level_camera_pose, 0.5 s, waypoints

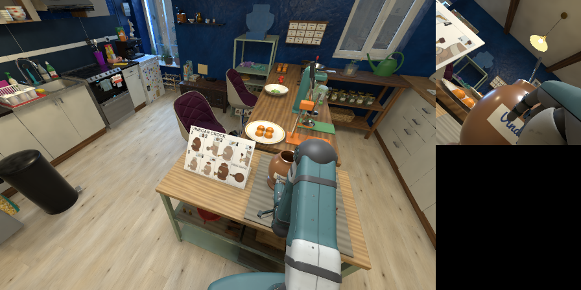R 301 737 517, 21 69 69, 20 -72 66, 47, tips 15 4 124, 15 89 125, 6 43 74. Base. Camera 1724, 0 65 76, 100 0 0
R575684379521569569520428566047t500500500i500500500m500500500 B500500500

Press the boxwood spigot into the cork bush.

R575691379521569569520428566047
